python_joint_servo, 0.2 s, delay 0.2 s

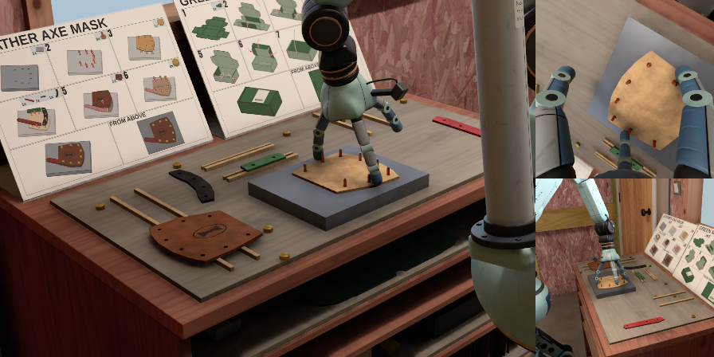R joints -9 26 126 -42 30 -42, 361 -19 62, -1 -32 -95, 3 95 -32, 142, tips 0 -82 146, 72 41 147, -71 41 147. Torso joints 260. Base. Camera -636 973 630, 72 -57 -40, -63 -77 -4
arm.servo_j([-0.153, 0.449, 2.192, -0.728, 0.528, -0.725])
arm.gripper.move(0.142)
arm.move_thumb(0.000, -0.082, 0.146)
arm.move_index(0.072, 0.041, 0.147)
arm.move_middle(-0.071, 0.041, 0.147)
torso.move(0.260)
base.move(0.000, 0.000, 0.000)

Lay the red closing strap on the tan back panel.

arm.servo_j([-0.114, 0.401, 2.200, -0.677, 0.537, -0.810])
arm.gripper.move(0.129)
arm.move_thumb(0.000, -0.070, 0.146)
arm.move_index(0.060, 0.035, 0.147)
arm.move_middle(-0.061, 0.035, 0.147)
